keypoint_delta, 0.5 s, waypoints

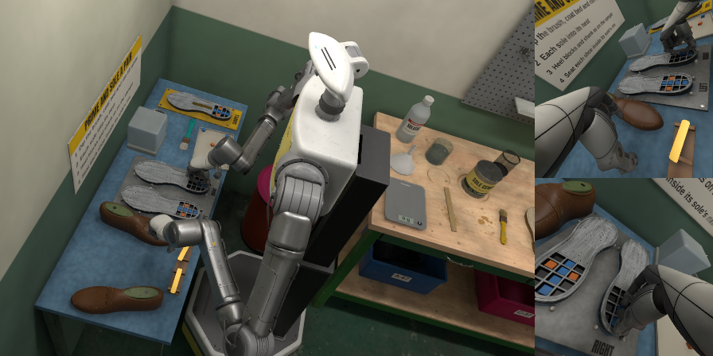R 80 1410 1078, 18 98 -3, -94 18 31, 0, tips 18 40 123, 19 62 124, 7 48 72, -11 45 64. L -17 1336 775, 1 100 0, 63 -1 -77, 45, tips 12 -9 132, 16 -93 134, 7 -47 80, -11 -43 71. Base. Camera 1439, 18 76 62, 97 -24 0

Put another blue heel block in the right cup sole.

R524504495460508508459501508t501506498i501495497m500499501r500500500 L500500500t500500500i500500500m500500500r500500500 B500500500
